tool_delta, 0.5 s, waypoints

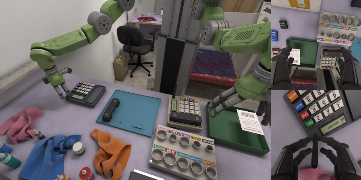R -421 520 546, 0 100 0, 67 0 -74, 24, tips 18 -20 147, 18 19 146, -18 19 146, -18 -20 146. L 324 362 270, 0 100 0, -98 0 22, 126, tips 18 74 147, 18 -74 147, -18 -74 147, -18 74 147. Base. Camera 579, -2 68 74, 100 3 0

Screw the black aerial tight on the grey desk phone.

R512516500500500366500t500500500i500501500m500500500r500499500 L500500500500500500500 B500500500
